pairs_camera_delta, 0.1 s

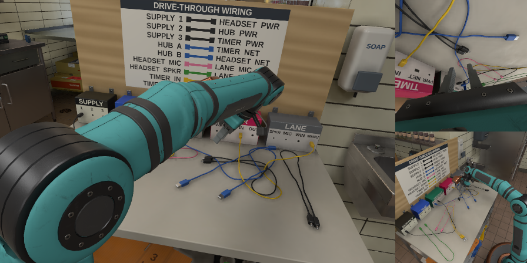R 72 17 816, -46 61 64, -55 36 -75, 29. Base. Camera 490, 6 -89 -46

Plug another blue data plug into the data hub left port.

position x=-25 y=+12 z=-26 rotation rx=+0.6 ry=-15.5 rz=-8.1 grip=-1 | base forward=+0 left=+0 turn_left=+0.0
